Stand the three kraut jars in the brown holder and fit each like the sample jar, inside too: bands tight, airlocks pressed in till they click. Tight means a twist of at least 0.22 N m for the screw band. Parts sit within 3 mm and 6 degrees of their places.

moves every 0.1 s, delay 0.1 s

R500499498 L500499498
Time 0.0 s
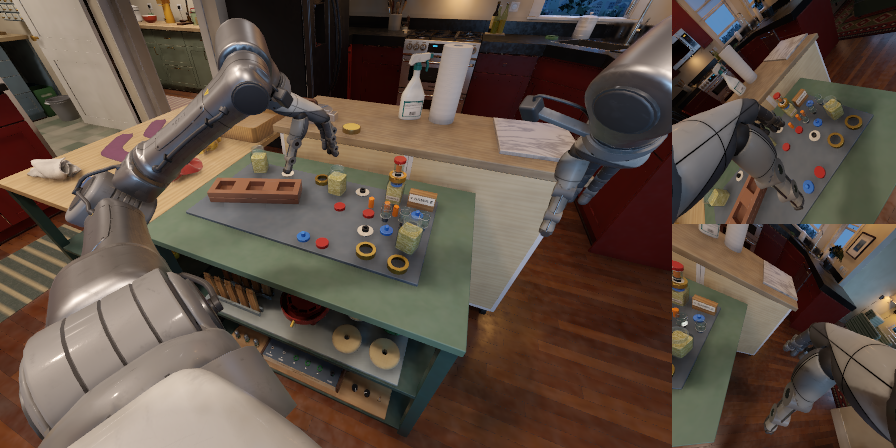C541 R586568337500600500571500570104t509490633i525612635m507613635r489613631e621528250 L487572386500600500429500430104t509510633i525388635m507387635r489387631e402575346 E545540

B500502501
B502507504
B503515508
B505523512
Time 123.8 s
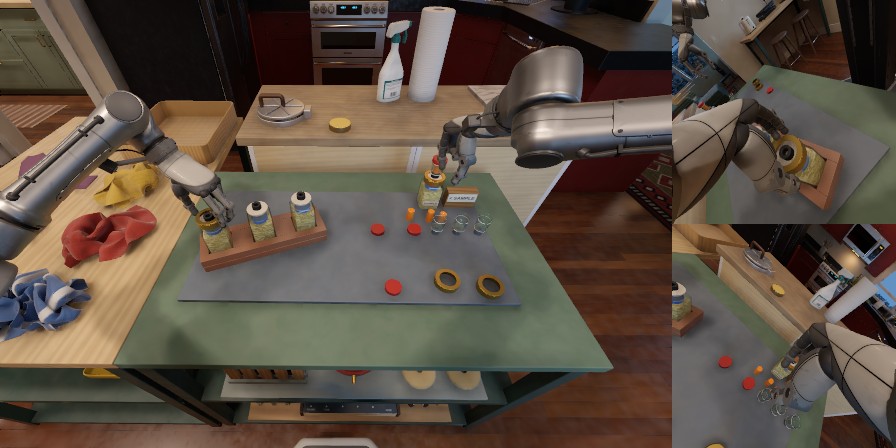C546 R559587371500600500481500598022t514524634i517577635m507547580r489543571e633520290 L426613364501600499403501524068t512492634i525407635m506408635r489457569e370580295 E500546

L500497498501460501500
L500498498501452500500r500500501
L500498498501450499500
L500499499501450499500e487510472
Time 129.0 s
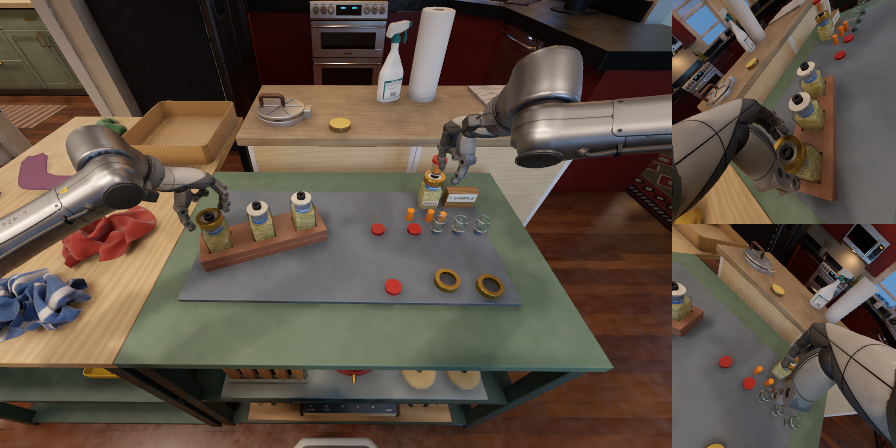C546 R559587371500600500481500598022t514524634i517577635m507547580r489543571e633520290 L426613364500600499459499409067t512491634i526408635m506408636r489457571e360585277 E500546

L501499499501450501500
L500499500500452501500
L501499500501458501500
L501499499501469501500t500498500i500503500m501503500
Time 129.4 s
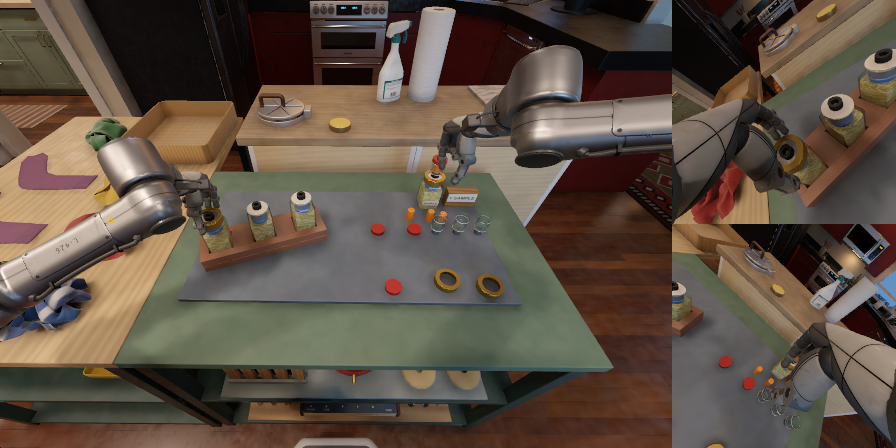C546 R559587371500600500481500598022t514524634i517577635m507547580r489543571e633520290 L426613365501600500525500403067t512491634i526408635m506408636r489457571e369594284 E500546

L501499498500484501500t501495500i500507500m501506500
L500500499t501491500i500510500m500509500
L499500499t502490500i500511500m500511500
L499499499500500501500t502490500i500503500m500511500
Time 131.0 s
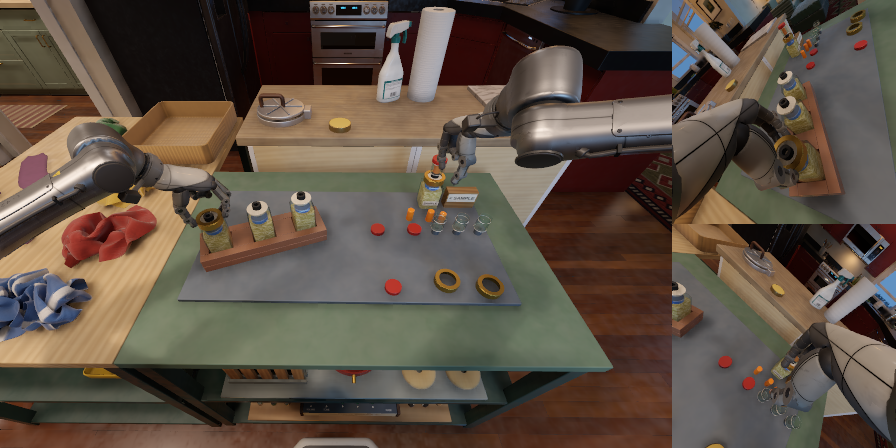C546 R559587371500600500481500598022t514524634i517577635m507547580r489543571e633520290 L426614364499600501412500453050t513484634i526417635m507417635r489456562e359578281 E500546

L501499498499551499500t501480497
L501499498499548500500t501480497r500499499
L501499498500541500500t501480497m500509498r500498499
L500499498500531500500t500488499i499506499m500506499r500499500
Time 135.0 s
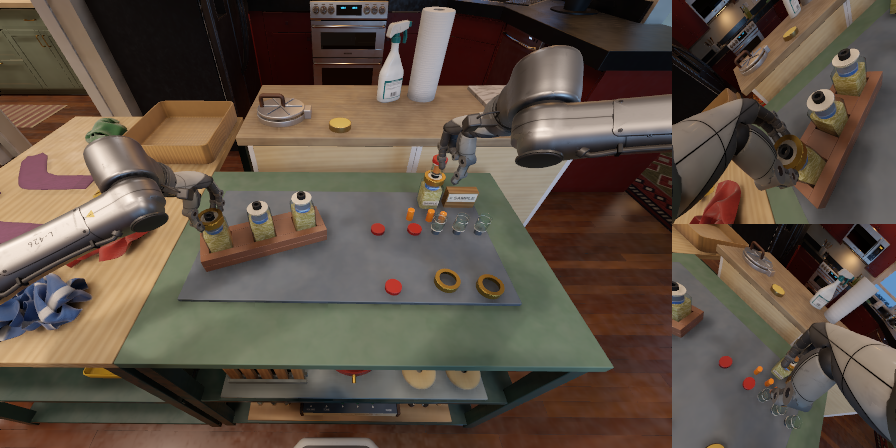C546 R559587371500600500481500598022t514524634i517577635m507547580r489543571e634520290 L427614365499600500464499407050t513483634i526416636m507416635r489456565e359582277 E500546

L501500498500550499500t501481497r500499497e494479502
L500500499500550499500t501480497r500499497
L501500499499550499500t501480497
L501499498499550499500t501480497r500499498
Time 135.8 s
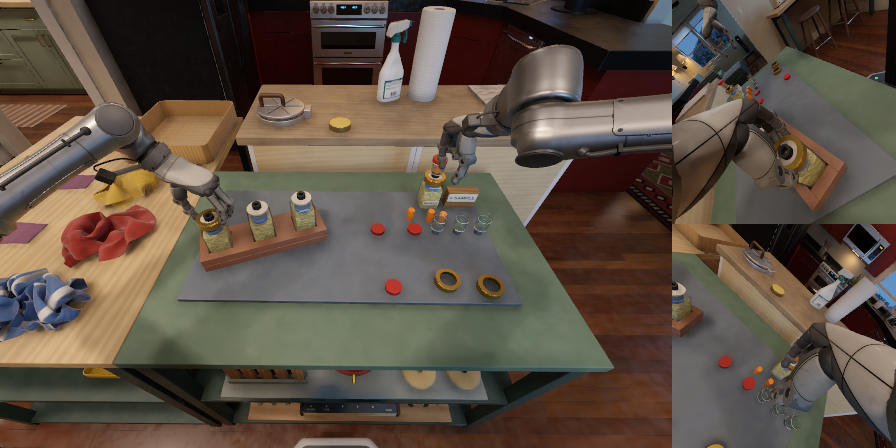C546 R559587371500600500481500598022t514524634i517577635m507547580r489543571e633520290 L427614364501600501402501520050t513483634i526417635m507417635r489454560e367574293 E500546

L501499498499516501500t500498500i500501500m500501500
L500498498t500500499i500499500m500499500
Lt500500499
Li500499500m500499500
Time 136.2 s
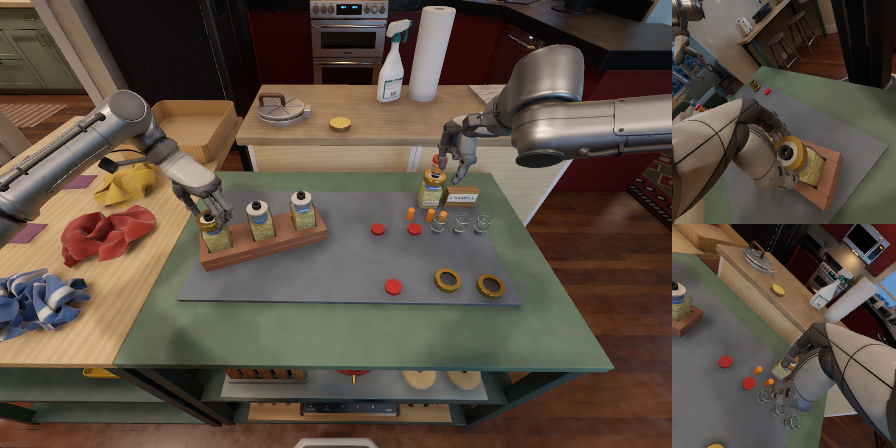C546 R559586371500600500481500598022t514524634i517577635m507547580r489543571e633520290 L427613364500600500406500533054t513486634i526416635m507416636r489454560e369574297 E500546

Lt500500501i500498500m500499500
Lt499503501i500496500m500495500
Lt499506501i500492500m500492500r500502504
Lt499506500i500494500r500503507
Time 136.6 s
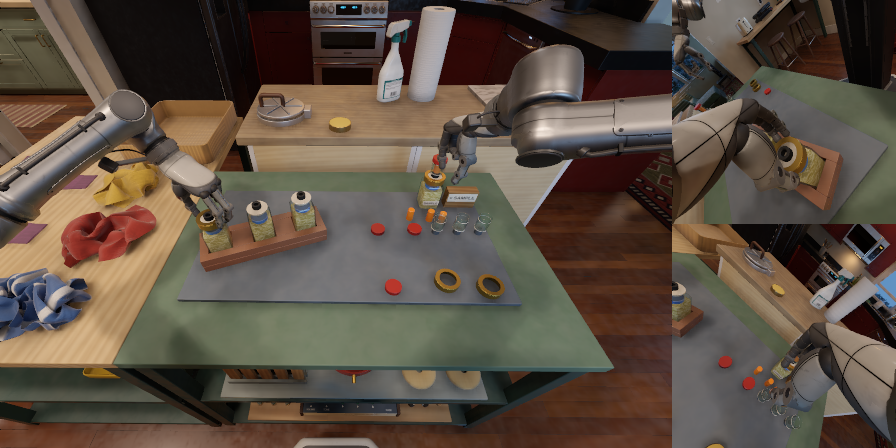C546 R559586371500600500481500598022t514524634i517577635m507547580r489543571e633520290 L427613364500600500406500533062t512489635i526411635m507411636r489455561e370574297 E500546

Lt500502500r500502508
L501499499500493500500r500500506
L501499499500480500500r500500504
L500499499501467500500
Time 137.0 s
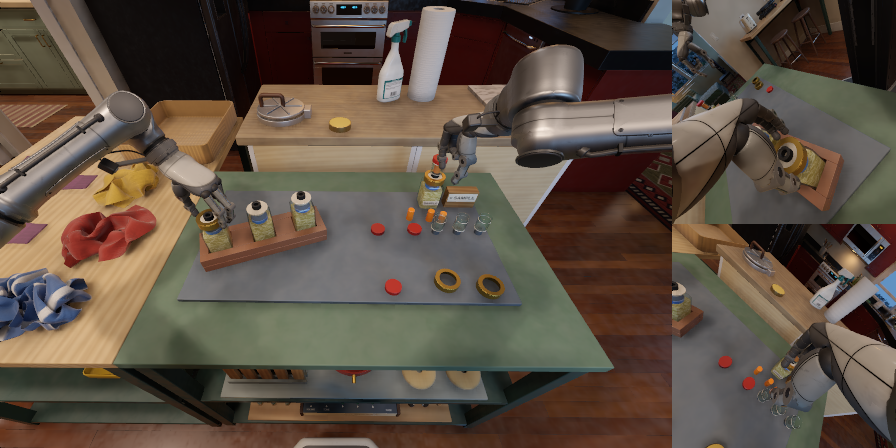C546 R559587371500600500481500598022t514524634i517577635m507547580r489543571e633520290 L427613364500600499402500521067t512491634i526408635m507407636r489456570e367574294 E500546

L499500499501457500500
L499500499501452500500
L499499499501450499500
L500499499501449499500e486505472
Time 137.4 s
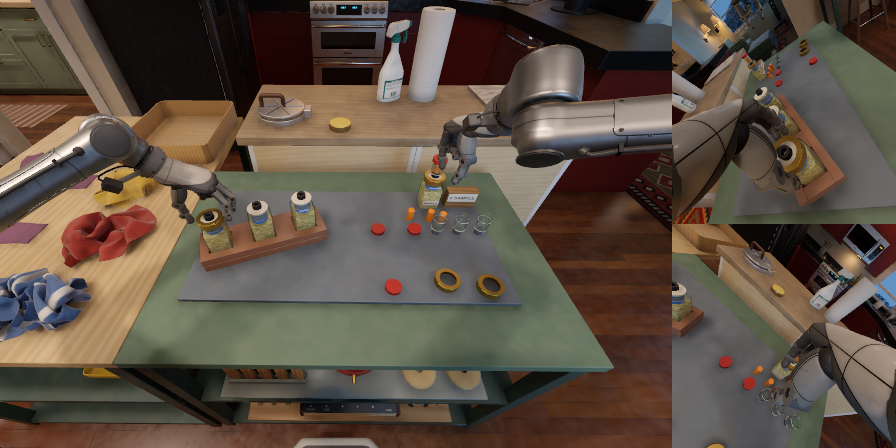C546 R559586371500600500481500598022t514524634i517577635m507547580r489543571e634520290 L426613364499600499410499456067t512491634i526408635m507407636r489457571e359573282 E500546

L501499499501450499500
L501499499501450500500
L501499499501449500500
L500500499501449500500
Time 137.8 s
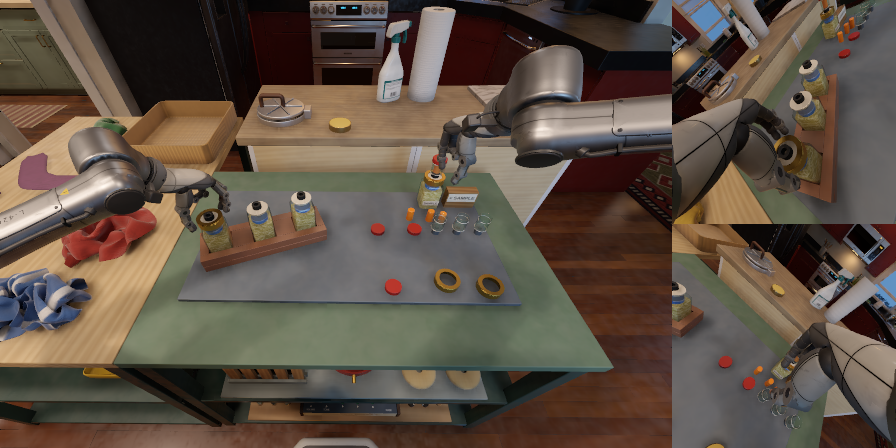C546 R559587371500600500481500598022t514524634i517577635m507547580r489543571e633520290 L426613364500600499462499407067t512491634i526408635m507407636r489457571e358579277 E500546

L500499500502450501500e522532519
L500499500501454501500
L501499499500460501500
L501499499500472502500t500499500i500503500m500504500
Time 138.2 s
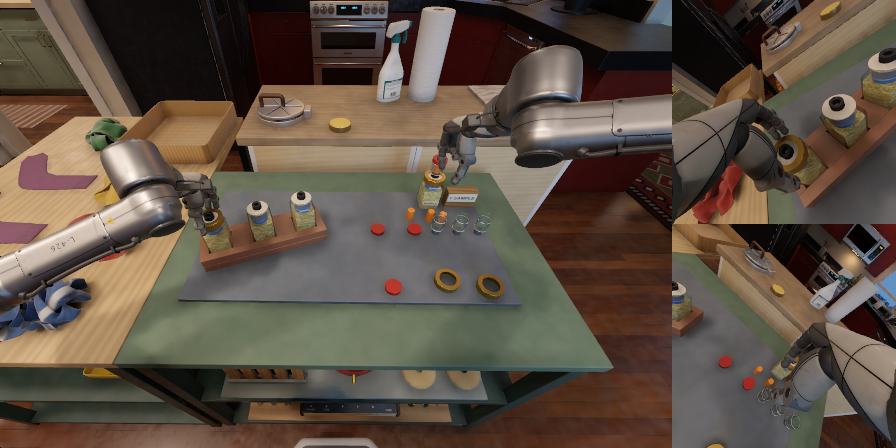C546 R559587371500600500481500598022t514524634i517577635m507547580r489543571e633520290 L426613365501600500527500404067t512491634i526408635m507407636r489457571e366590285 E500546

L501500499500486502500t501496500i500507500m500507500
Lt501492500i500510500m500510500
Lt502491500i500511500m500511500
L500500498t502490500i500511500m500511500
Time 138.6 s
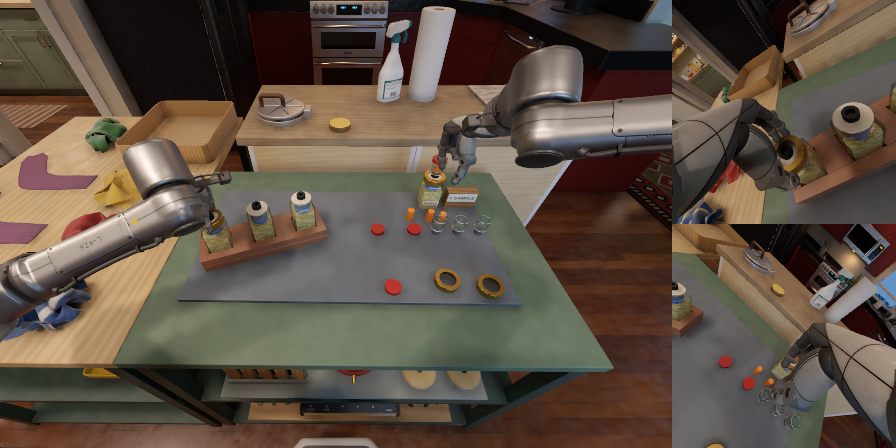C546 R559587371500600500481500598022t514524634i517577635m507547580r489543571e633520290 L426614365500600500538500408053t513486635i526416636m507416636r489457571e369591288 E500546

Lt500498499i500501500m500502499
L500500498500507500500t500490499i499503499m500503498r500499498
L500500499500520500500t501482497i499506498m500506497r500500497
L500500499500533500500t501482497i499509498m500509497r500500497
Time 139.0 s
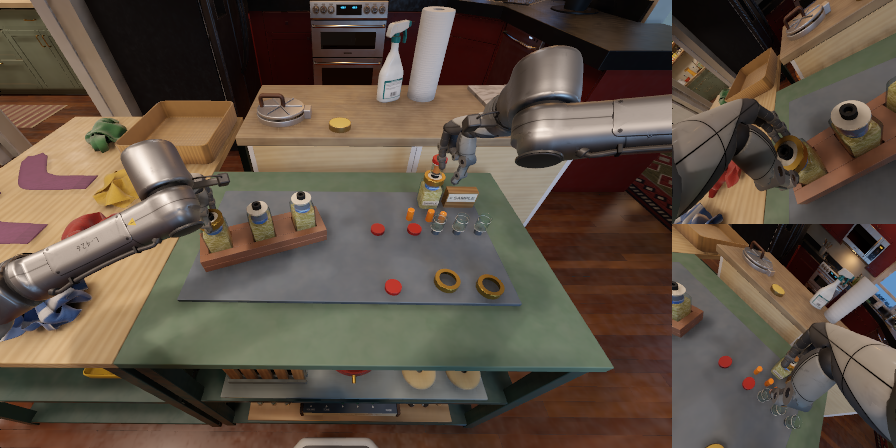C546 R559587371500600500481500598022t514524634i517577635m507547580r489543571e633520290 L426614364499600500526500404051t513484634i526417635m506417635r489456569e367590285 E500546

L500500498500543499500t501481497i499512498m500511497r500500497
L501500498500549499500t501482497r500500497
L501499498500550499500t501481497m500511498r500500497
L500500499500550499500t501481497r500499497
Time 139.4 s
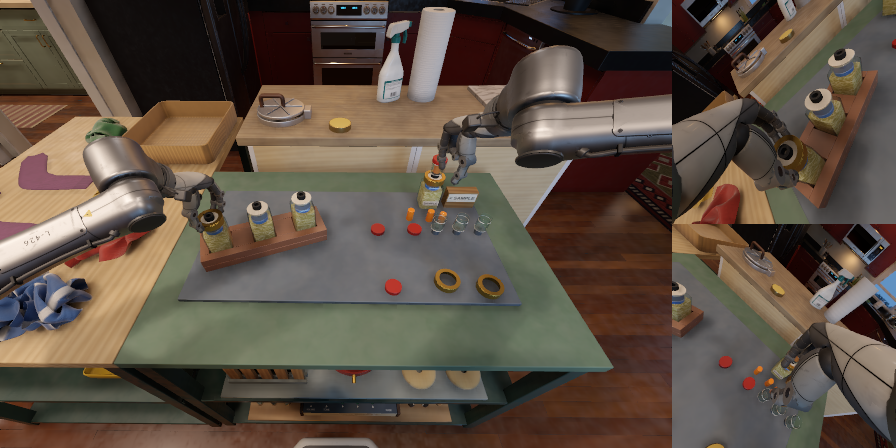C546 R559587371500600500481500598022t514524634i517577635m507547580r489543571e634520290 L427614364499600500461499408050t513484634i526417635m506418635r489456565e358580277 E500546

L500500499500550498500t501481497r500499497
L500500498500551498500t501481497r500499497
L500499498499550499500t501481497i499511499
L501499498499550499500t501481497r500499498
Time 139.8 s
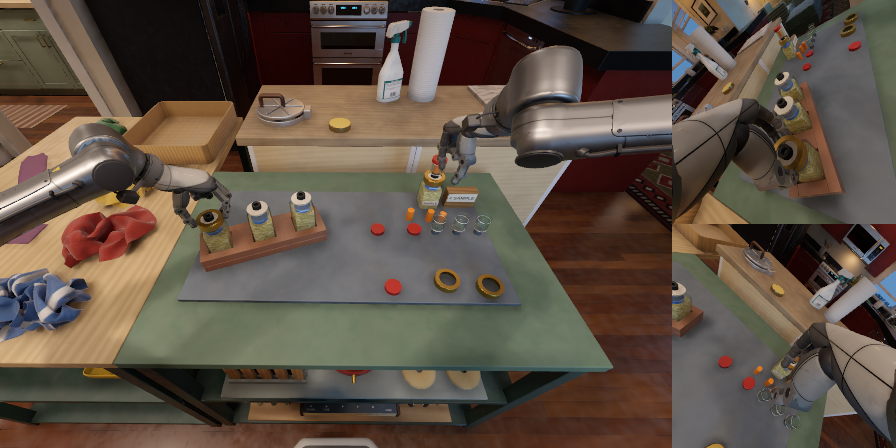C546 R559587371500600500481500598022t514524634i517577635m507547580r489543571e633520290 L426614364499600500410500457050t513484634i526418635m506418635r489455562e358572281 E500546

L501500498499551499500t501481497
L501500498500548500500t501481497r500498499
L501500498499541500500t501481497
L500499498499528500500t500490499i499505499m500505499r499500500
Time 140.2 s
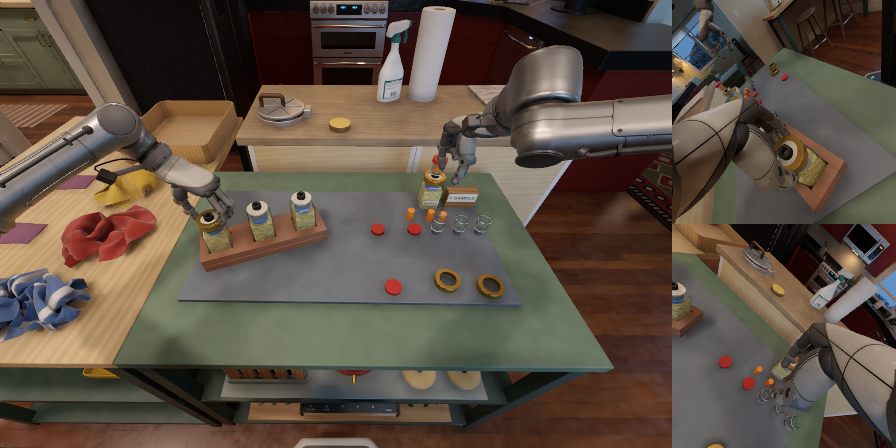C546 R559587371500600500481500598022t514524634i517577635m507547580r489543571e633520290 L427614364500600501401500516050t513484634i526418636m506418635r489454560e364573291 E500546

L500498498499513500500t500499500i500499500m500499500r500501500
Lt500499500
Lt500499500i500499500m500499500
Lt500501500i500499500m500499500
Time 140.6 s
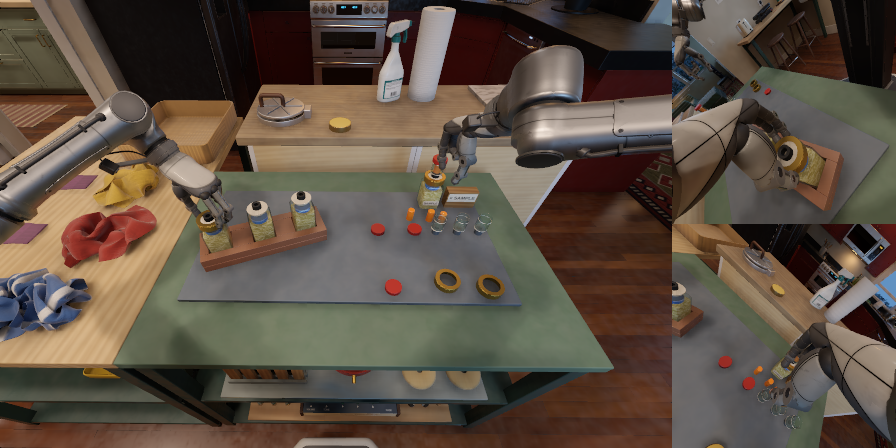C546 R559587371500600500481500598022t514524634i517577635m507547580r489543571e634520290 L427614364501600500406501533054t513486634i526416636m506416636r489454560e369573297 E500546

Li500499500m500499500
Lt499504500i500495500m500495500r500501501
Lt499507500i500491500m500491500r500502505
Lt499506500r500503507
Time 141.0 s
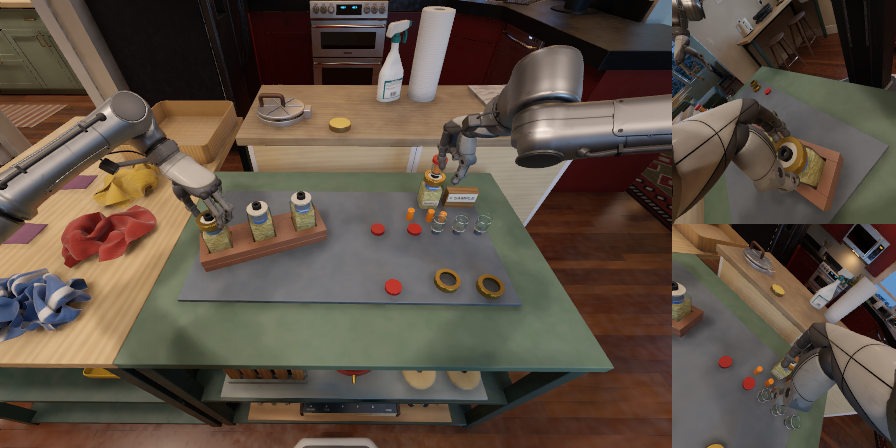C546 R559587371500600500481500598022t514524634i517577635m507547580r489543571e633520290 L427614364501600500406501533063t512490634i526411636m506411636r489455562e369573297 E500546

Lt500502500r500502507
L500499499500493500500t500498500r500500506
L500499499500480500500
L500499499500467501500
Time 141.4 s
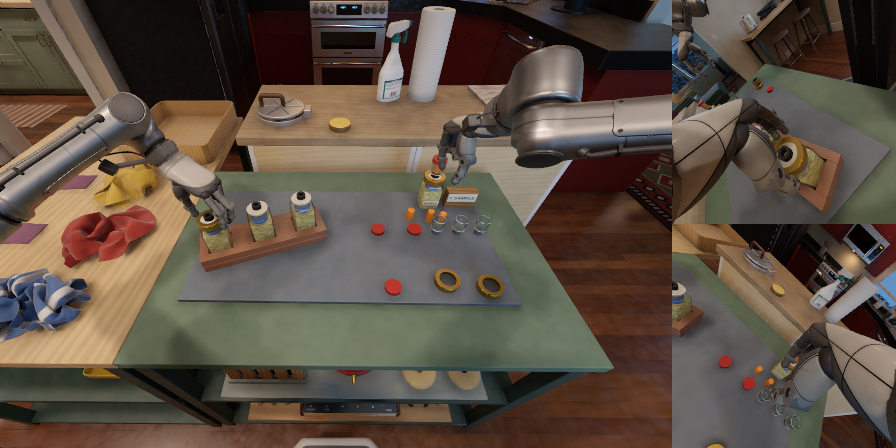C546 R559587371500600500481500598022t514524634i517577635m507547580r489543571e633520290 L427614364500600500402501521069t512492634i526407636m506407636r489457570e367573294 E500546

L500499499500457501500r500500501
L500499499501452500500
L500499499502450499500
L500500499502450499500
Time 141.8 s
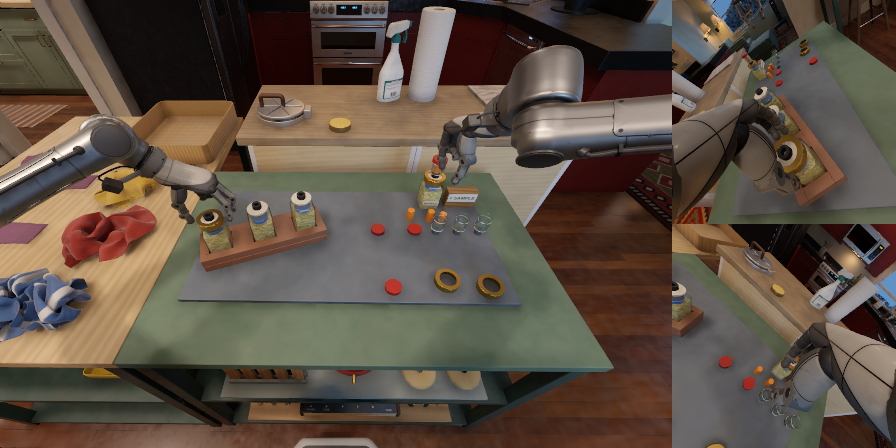C546 R559587371500600500481500598022t514524634i517577635m507547580r489543571e634520290 L426614364499600499410499456068t512491634i526407636m506407636r489457571e358571282 E500546

L501500499501450499500
L501499499501450500500e500518491
L501499499501450500500
L501500499501449500500
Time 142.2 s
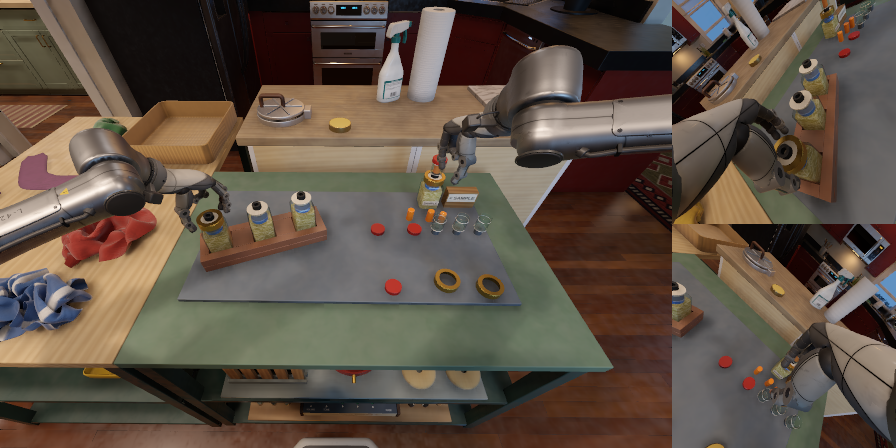C546 R559587371500600500481500598022t514524634i517577635m507547580r489543571e633520290 L426614364500600499453499412068t512491634i526407636m506407636r489457571e356573277 E500546

L501500499501449501500
L501499499501453501500
L501498499501460501500
L500499499501472502500t501497500i500503500m500504500
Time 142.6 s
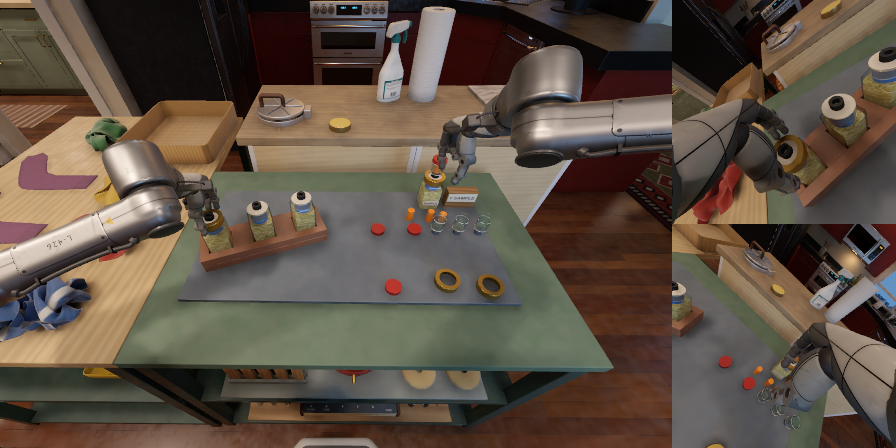C546 R559587371500600500481500598022t514524634i517577635m507547580r489543571e633520290 L426614364501600500527500404068t512491634i526407636m506407636r489457571e365587285 E500546

L500500499500487502500t501494500i500507500m500507500
Lt502491500i500510500m500510500
L500500499t502489500i500510500m500510500
Lt502490500i500510500m500511500
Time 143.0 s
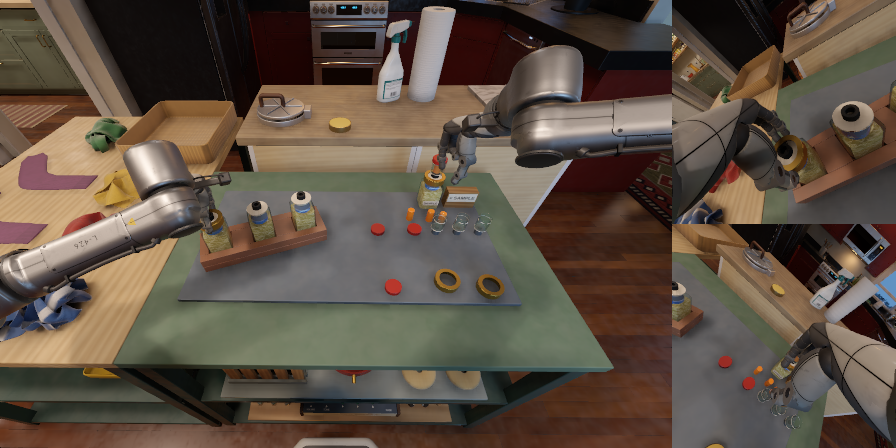C546 R559587371500600500481500598022t514524634i517577635m507547580r489543571e633520290 L426614364500600500538500408053t513484634i526415636m506416636r489457571e368588288 E500546

Lt500496500i499502500m500502499
L500500499500507500500t501485498i498506499m500506498r500499497
L501500499500521500500t502474495i498511498m500511496r500500497
L501500499500536500500t502473494i499513497m500513496r500500497
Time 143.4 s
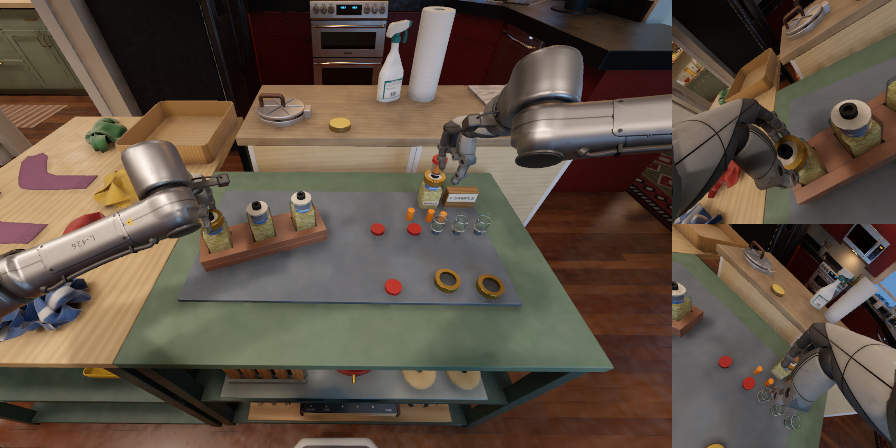C546 R559587371500600500481500598022t514524634i517577635m507547580r489543571e633520290 L426614364500600500531500405051t513484634i525416636m506416636r489456569e367588287 E500546

L500500499500548499500t502471494i499516497m500515496r500500497
L500500498500554499500t502472494r500500497
L501500498500555499500t502472494r500500497
L501500498500555499500t502472493r500499497
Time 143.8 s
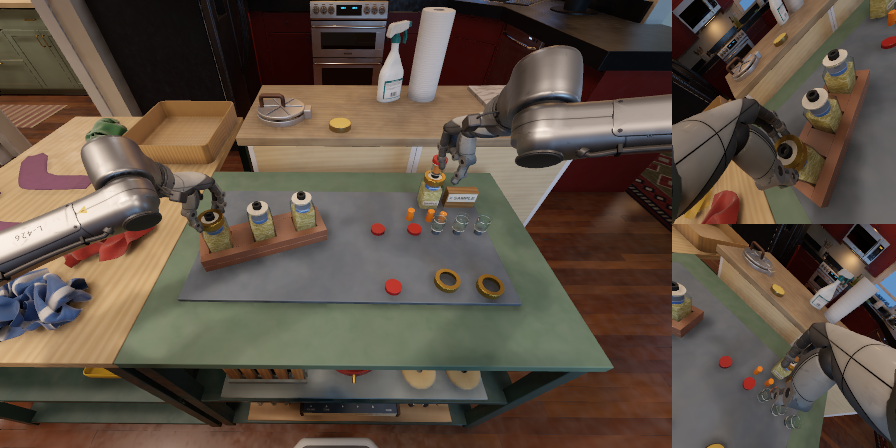C546 R559587371500600500481500598022t514524634i517577635m507547580r489543571e634520290 L427614365498600500454499411050t513483634i526417635m506417635r489456565e357575277 E500546

L500501499500555498500t502472493r500499497
L500500499500551498500t502472493r500499497
L502500498499544498500t502472494
L502499498499535499500t502471494r500499498
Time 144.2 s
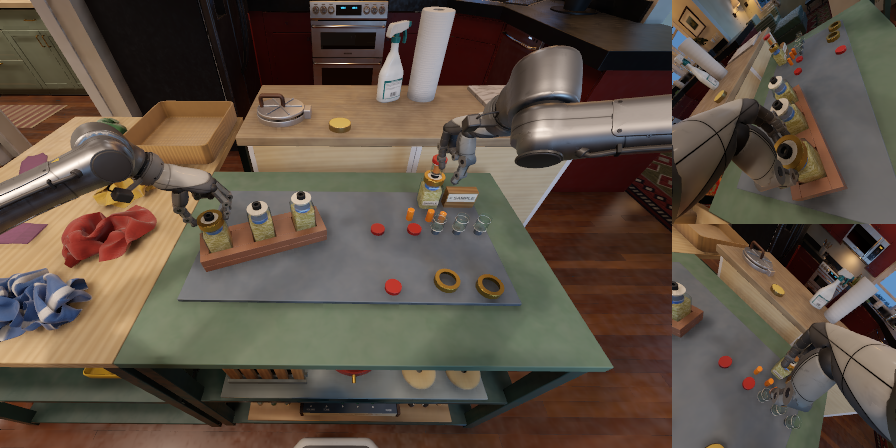C546 R559587371500600500481500598022t514524634i517577635m507547580r489543571e633520290 L426614364500600501407500464050t513483634i526417635m506418635r489455562e358569282 E500546

L501499500499526500500t502471494
L501499500500520500500t502471494r500498499
L501499501500519500500t501471494
L501499500500515500500t501471494m501512497
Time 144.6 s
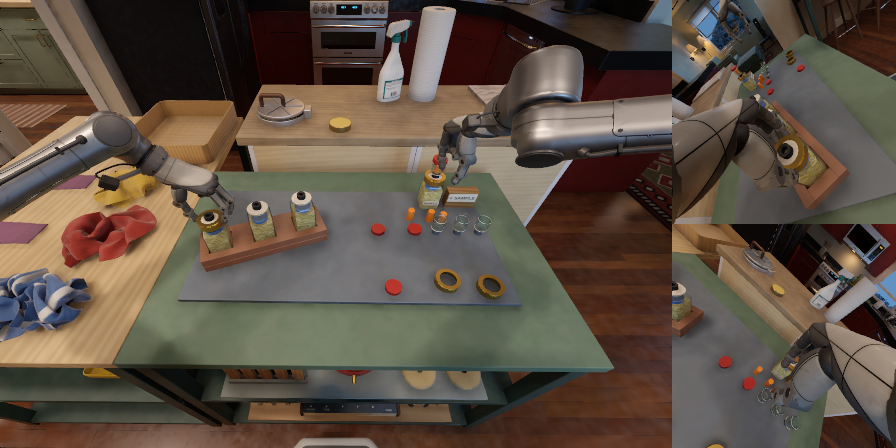C546 R559587371500600500481500598022t514524634i517577635m507547580r489543571e634520290 L427614365501600501400501495049t513483634i525417635m505419635r489453560e362570289 E500546

Lt501471494
L501499498500504501500t501471494
Lt501471494
Lt501471494
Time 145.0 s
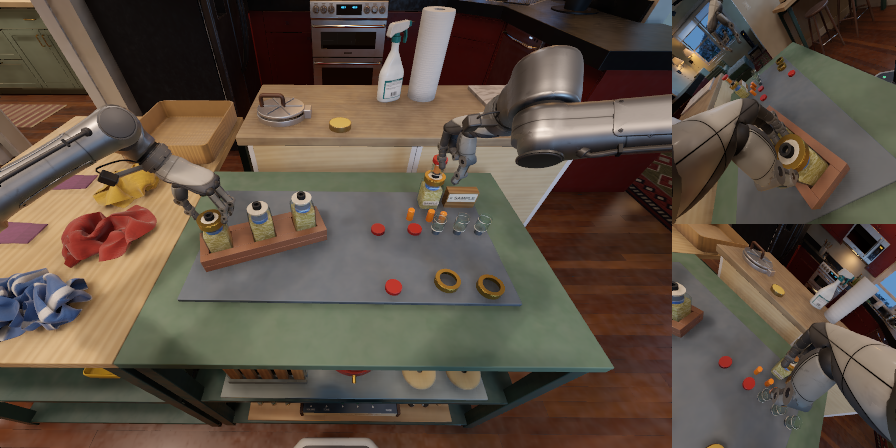C546 R559587371500600500481500598022t514524634i517577635m507547580r489543571e634520290 L427614365501600500400501500049t513483634i524417635m505420635r489453560e363571290 E500546

Rt500499501i500502501m500500501 Lt500471494
Rt499492502i501509502m499501510 Lt500471494
Rt497480502i501521502m498509533 Lt500471494
Rt495472499i505528499m498537549 Lt500471494
Rt496475498i504522498m498560542 Lt500471494
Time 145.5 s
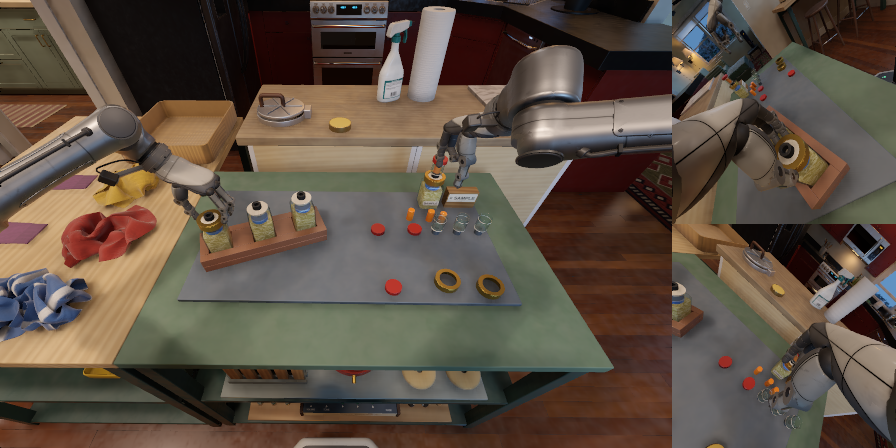C546 R559587371500600500481500598046t512510636i517594638m506551604r489543571e634520290 L427614365501600500400501500049t513483634i524417635m505420635r489453560e364571290 E500546

Rt498485497i507514497m502547520 Lt499471494
Rm502528503 Lt499471494
Rm502512499 Lt499471494
Rt500499500 Lt499471494
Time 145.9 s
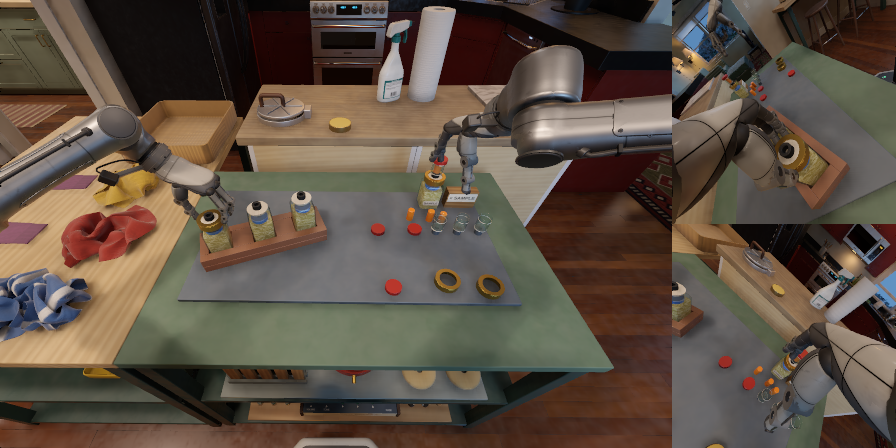C546 R559587371500600500481500598102t509491633i525608636m506609635r489543571e634520290 L427614365501600500400501500049t513483634i524417635m505420635r489453560e363571290 E500546

Ri501504499 Lt499471494
R503502496t501507501i501501499m500494500 Lt499485498i500508499m501505499
R507508492500499500500t502510501i501497499m500490500 Lt500499500i500501500m500501500
R513517486500498500500t502512500i500492500m500488500 Lt500501500i500499500m500499500
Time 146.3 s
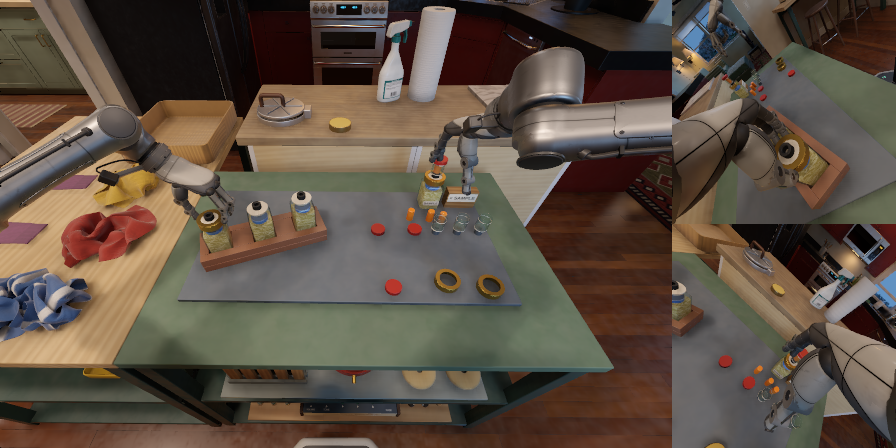C546 R561588370500600500480500598095t510496634i526608636m507606635r489543571e635520289 L427614365501600500400501501050t513485634i524416635m505419635r489453560e364571290 E500546

R519527479500496500500t502510500i500491500m500489500
R524534474500495500500t501504500i500495500m500495500e518515478 Lt500499500i500499500m500499500
R527539471500495500500t501503500i500495500m500497500e518514475 Lt500499500i500499500m500499500
R528540470500495501500i500495500m500499500 Lt500503500i500495500m500494500
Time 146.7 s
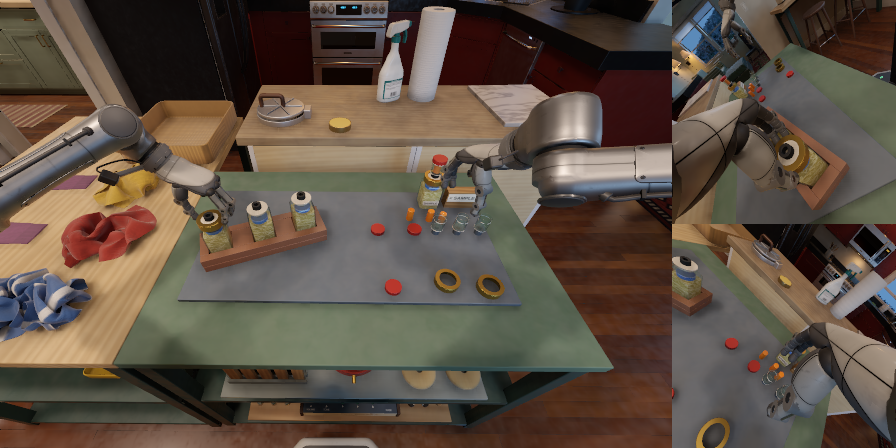C546 R570602360501600500474500597077t511505634i526599635m507597635r489543571e642526280 L427615365500600500400500502054t512487634i524415635m505418635r489453560e364571291 E500546

R528541469500495501500t500505500i500499500m500498500 Lt499506500i500492500m501489500r500502505
R528541469500496500500t500501500i500499500m500499500 Lt499506500i501493500
R527540470499496500500i500499500 Lt500503500i501497500m501495500r500501506
R526539471499495500500 L500495500t500499500m501499500r500501506
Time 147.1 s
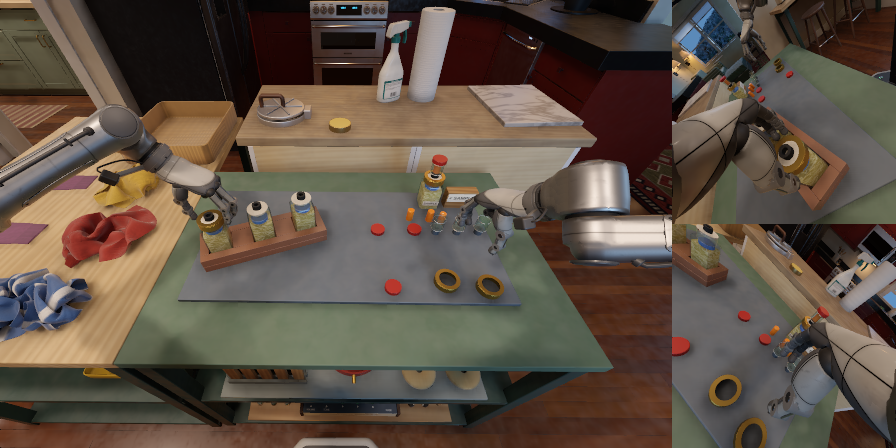C546 R581619348500600500468500595072t512508634i526596635m507595635r489543571e648532267 L427614365500600500400500502069t512492634i525407636m506407635r489455565e364571291 E500546

R525538472500495500500t500499500 L500489499r500501505
R522532476500496501500 L499478499t500499500r500501504
R516522482500497501500 L497466498500499500500r500501502
R509513489 L491458497500496500500
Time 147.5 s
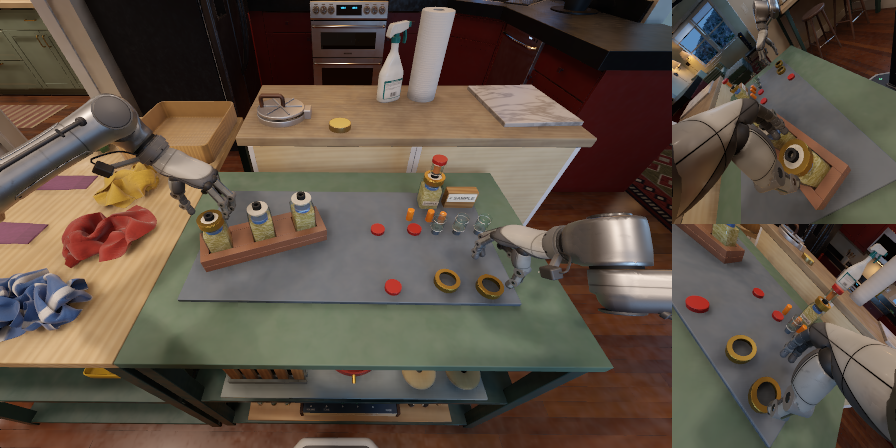C546 R590632338500600500462500592073t511507634i526596635m507595635r489543571e651536259 L426606365500600500400500502067t512491634i525407636m507407635r489456571e363567292 E500546

L480458494500493500500
L469463490499489500500
L460470487499486500500
L456475486500485499500
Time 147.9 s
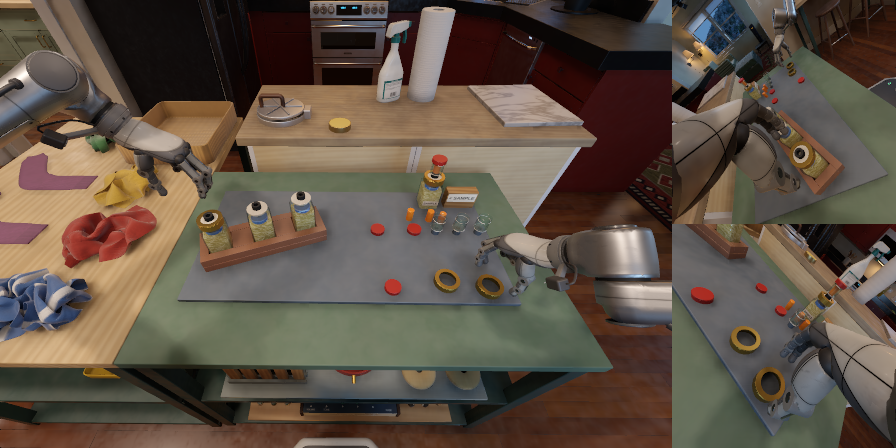C546 R591634337500600500461500592073t511507634i526596635m507595635r489543571e651537258 L417592362500600500401500490067t512491634i525407636m507407635r489457571e359560287 E500546

L455477486500484500500
L454478486500484500500
L454479486500483500500e487473464
L456480486499484500500e491471468
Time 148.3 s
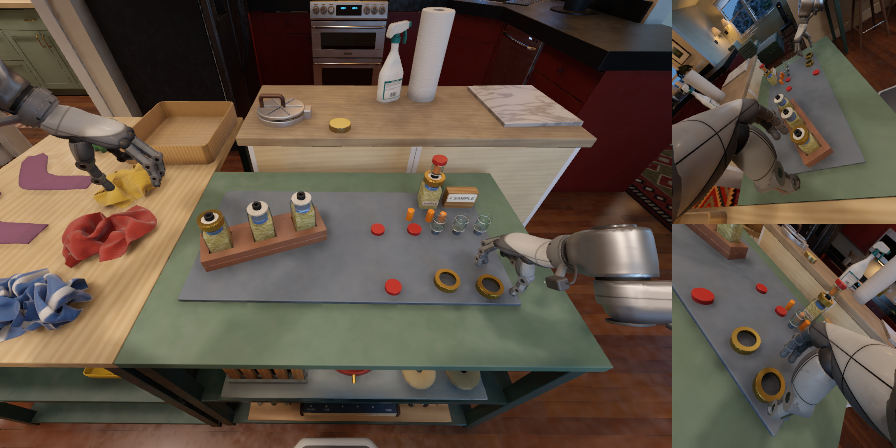C546 R591634338500600500461500592073t511507634i526596635m507595635r489543571e651537259 L396582357501600501407501464067t512491634i525407636m507407635r489457571e350547267 E500546

L460480486499485500500e494474471
L467483489500488500500
L476488492500492501500
L486493495500495501500
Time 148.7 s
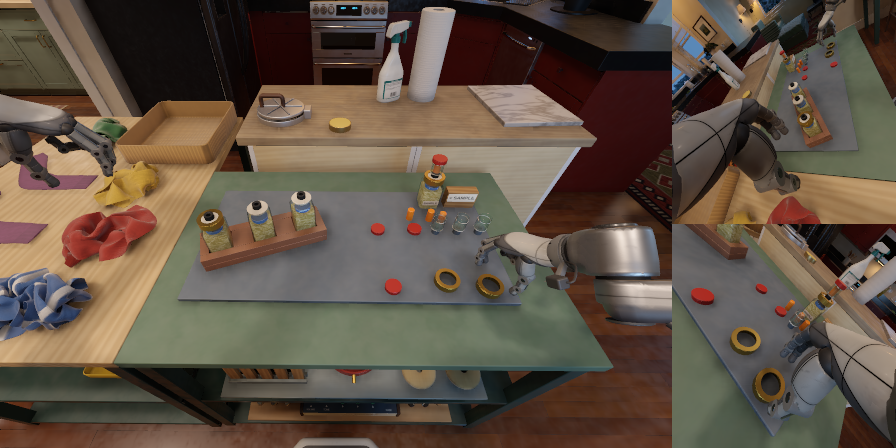C546 R591633338500600500461500592073t511507634i526596635m507595635r489543571e652537259 L382575352501600500414501448067t512491634i525407636m507407635r489457571e348537257 E500546

hold
hold
hold
hold
hold
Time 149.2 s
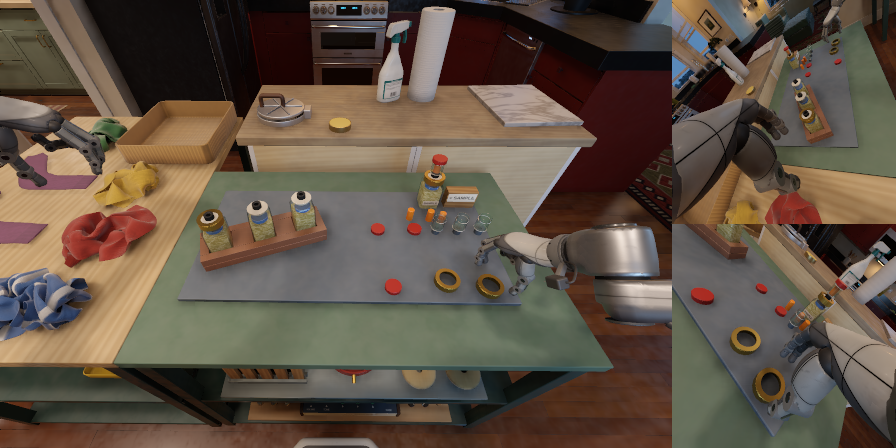C546 R591633338500600500461500592073t511507634i526596635m507595635r489543571e652537259 L380574352500600500415500447067t512491634i525407636m507407635r489457571e348536256 E500546

R501500499 L501500498
hold
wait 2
R500503499
R500508499
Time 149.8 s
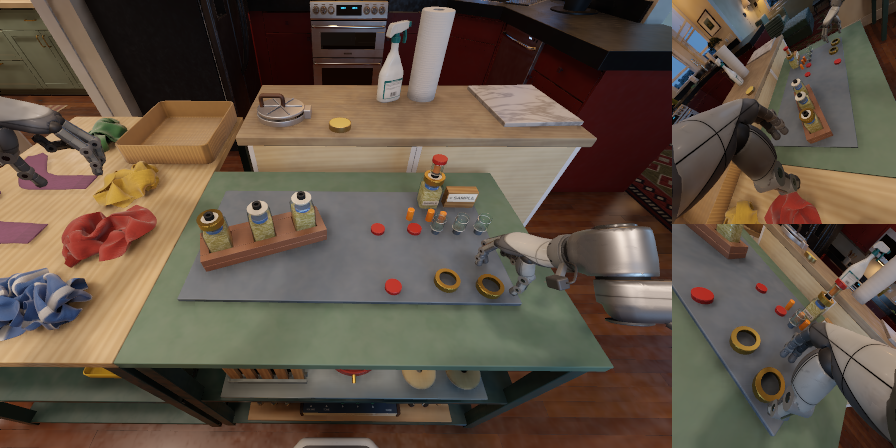C546 R591634338500600500461500592073t511507634i526596635m507595635r489543571e652537259 L380574352500600500415500447067t512491634i525407636m507407635r489457571e348536255 E500546

R501514499
R501518500t500502500i500499500m500498500
R500516499t500501500i500500499m501500500e499509509
R500512499t500505500i500498500m500498500
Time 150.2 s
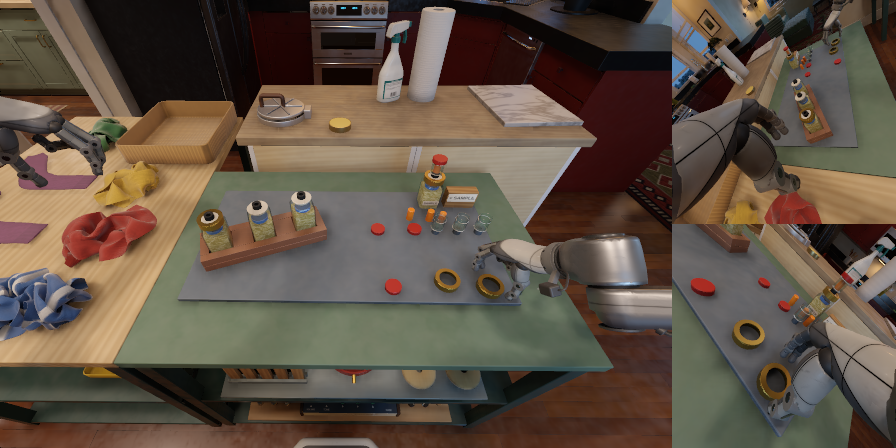C546 R591641338500600500461500592071t512508634i526595635m507594635r489543571e651541261 L380574352500600500415500447067t512491634i525407636m507407635r489457571e348536255 E500546

R500506499t500501500
R500503499t501504500i500495500m500495500 L500499498
Rt501506500i500493500m500492500
Rt502509500i500490500m500490500
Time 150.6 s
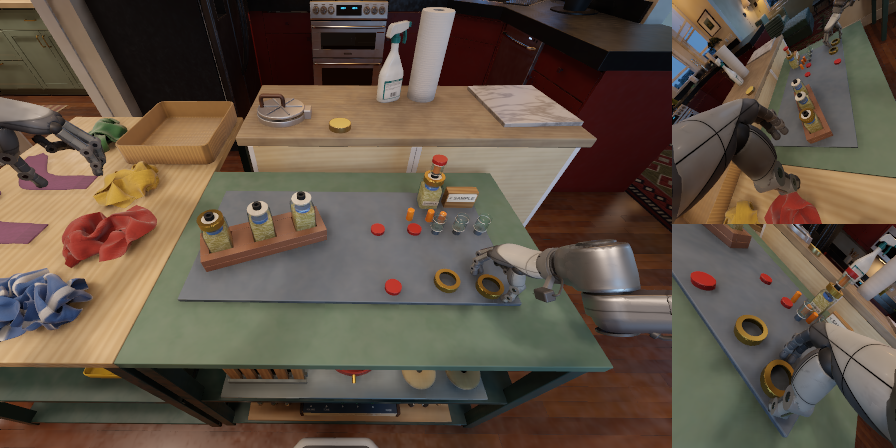C546 R591643338500600500461500592062t512512634i526590635m507590635r489543571e651542262 L380574352500600500415500447067t512491634i525407636m507407635r489457571e348536255 E500546

Rt502511500i500489500m500489500
Rt501506500i500489500m500489500
Rt500504500i500499500m500499500
Rt501513498i499498499m500497498r500501498
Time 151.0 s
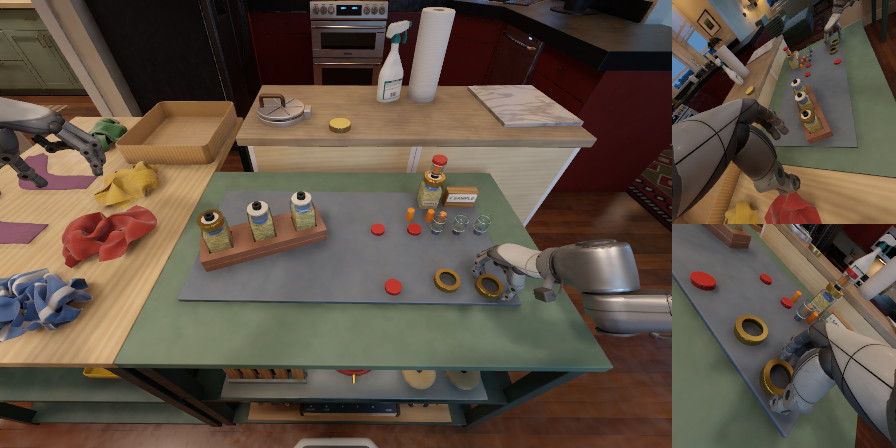C546 R591643338500600500461500592053t513514634i526583636m507582636r489543571e651542262 L380574352500600500415500447067t512491634i525407636m507407635r489457571e348536255 E500546

Rt502522497i499495499m500495498r500500497
R501494499t501519497i499493499m500493498
R500487499t501519497i499489499m500489498r500500497
R500478499500500499500t501518497r500500497
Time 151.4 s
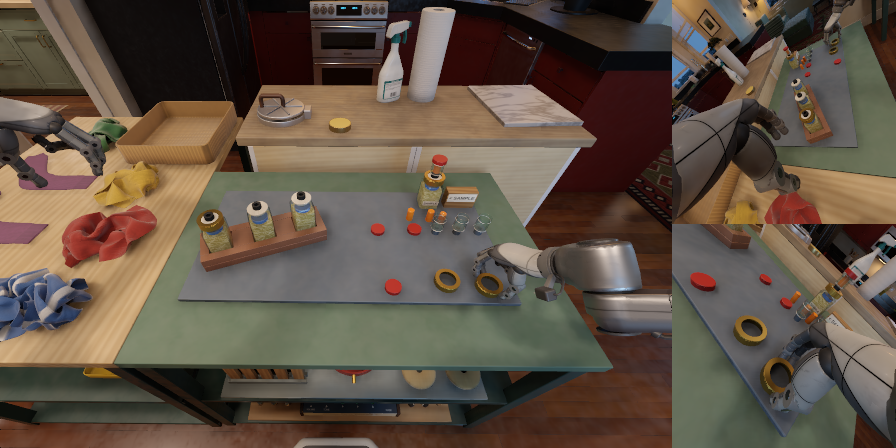C546 R591641338500600500462500592051t513518634i526585635m507584635r489544567e651541261 L380574352500600500415500447067t512491634i525407636m507407635r489457571e348536255 E500546

R500473499t501518497r500501497
R500476499t501519497r500501497
R500482499t501519497r500501497
R500491499t501519497r500501497
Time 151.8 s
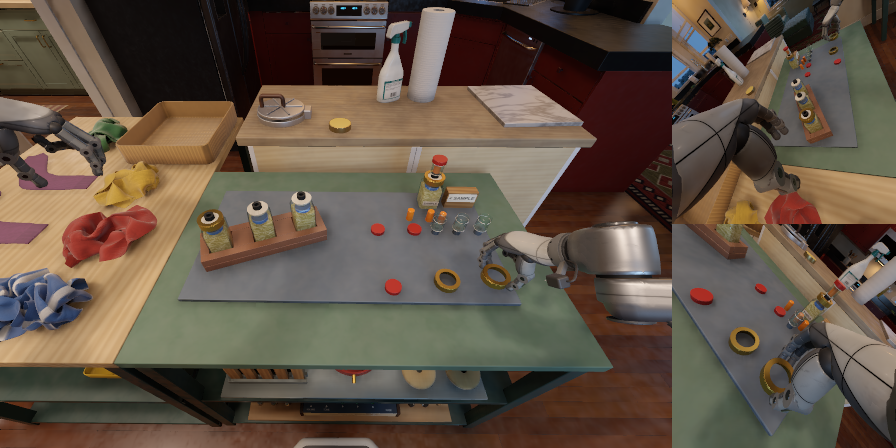C546 R591631338501600500462500592051t513517634i526584635m507584636r489545563e651535258 L380574352500600500415500447067t512491634i525407636m507407635r489457571e348536255 E500546

Rt501519497r500501497
Rt501519497r500501498
R501499499t501519497r500501499
Rt501519497
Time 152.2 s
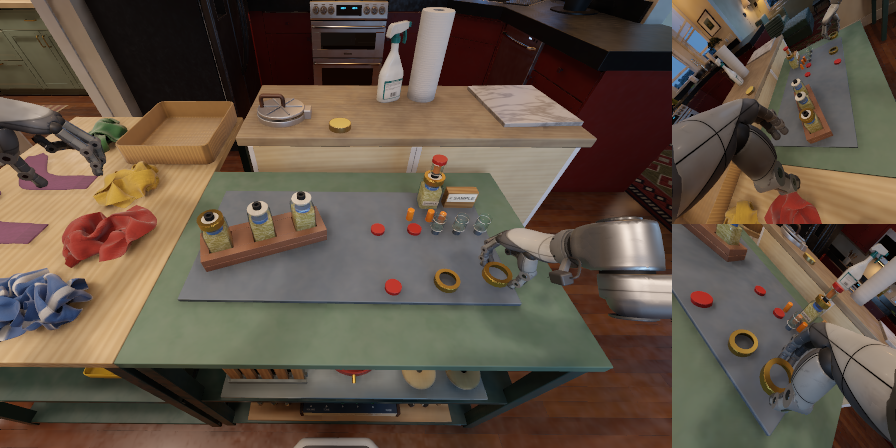C546 R591631338501600500461500592051t513517634i526584635m507584636r489546561e651534258 L380574352500600500415500447067t512491634i525407636m507407635r489457571e348536255 E500546

R499499499t501519497
R492498501500498500500t501519497
R483496504500496500500t501519497
R470493507500493500500t501519497
